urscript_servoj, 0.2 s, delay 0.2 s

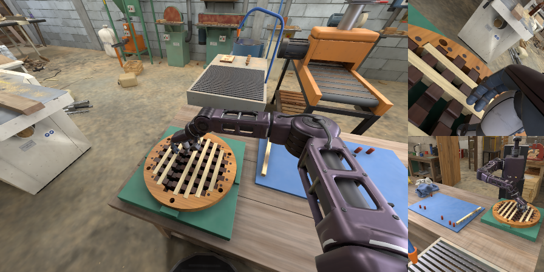R joints 87 19 -97 90 89 -44 -2, 497 98 90, 0 2 -100, 30 95 2, 24, tips 13 19 105, 20 57 106, 5 57 106, -8 35 48, -18 34 44. Torso joints 592. Base. Camera 133 1 536, 71 1 -70, 2 -100 0
servoj([1.5248, 0.3366, -1.6981, 1.5785, 1.5508, -0.7676, -0.0292])
rq_move(178)
set_thumb([0.013, 0.019, 0.105])
set_index([0.020, 0.057, 0.106])
set_middle([0.005, 0.057, 0.106])
set_ring([-0.008, 0.035, 0.048])
set_little([-0.018, 0.034, 0.044])
set_torso([0.592])
set_base([0.000, 0.000, 0.0000])

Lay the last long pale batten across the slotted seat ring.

servoj([1.5309, 0.5797, -1.6811, 1.6415, 1.6849, -0.7927, -0.2428])
rq_move(185)
set_thumb([0.013, 0.022, 0.105])
set_index([0.020, 0.056, 0.106])
set_middle([0.005, 0.056, 0.106])
set_ring([-0.008, 0.034, 0.053])
set_little([-0.018, 0.034, 0.048])
set_base([0.000, 0.000, 0.0001])
